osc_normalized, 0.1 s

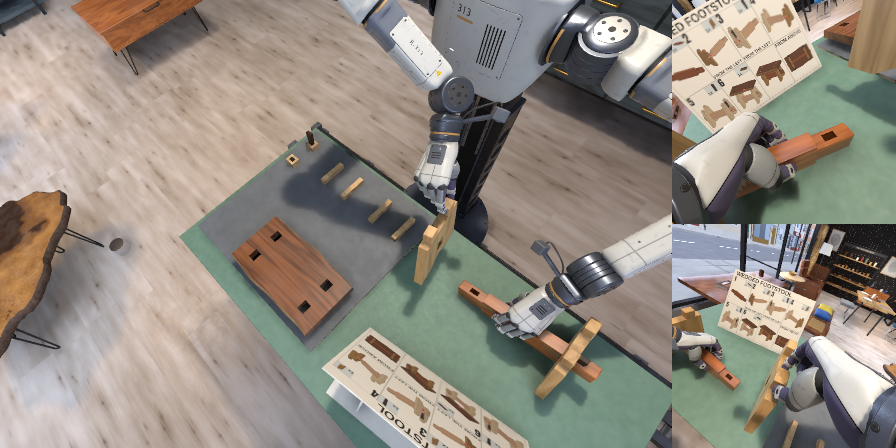R 434 179 269, 4 38 -92, 97 20 13, 10, tips 15 31 124, 15 67 125, 7 45 63, -10 43 56, -22 42 51. L 467 417 61, 0 -24 -97, -100 3 -1, 24, tips 15 -27 124, 20 -66 125, 3 -66 125, -12 -65 122, -28 -64 109. Base. Camera 838 333 946, -26 -39 -88, -71 70 -10

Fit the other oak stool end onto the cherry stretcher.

[-0.006, 0.055, -0.018, -0.008, -0.017, -0.088, 1.00, 0.000, 0.000, 0.000, 0.000, 0.000, 0.000, 0.000, 0.000, 0.000, 0.000, 0.000, 0.000, 0.000, 0.000, 0.000, 0.000, 0.002, 0.003, -0.006, 0.002, -0.005, 0.82, 0.000, 0.000, 0.000, 0.000, 0.000, 0.000, 0.000, 0.000, 0.000, 0.000, 0.000, 0.000, 0.000, 0.000, 0.000, 0.000, 0.000, 0.000]
